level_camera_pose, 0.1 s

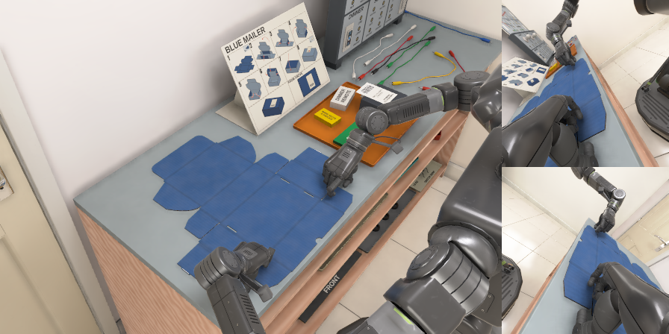R 253 953 885, -10 99 -10, -70 -14 -70, 27, tips 16 18 106, 16 76 108, 6 44 74, -10 41 66, -22 39 60. L 22 953 607, 8 99 12, -56 14 -81, 27, tips 16 -18 106, 16 -77 108, 6 -43 74, -10 -40 66, -22 -39 60. Base. Camera 952, 0 69 72, 100 0 0
R563738471490599490430486430027t500500500i500500500m500500500r500500500l500500500 L506738402508599512444514419027t500500500i500500500m500500500r500500500l500500500 B500500500

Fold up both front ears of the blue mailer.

R562739471490599490430486430028t501498501l501500500 L507739403508599512444514419027t500501500i500501500
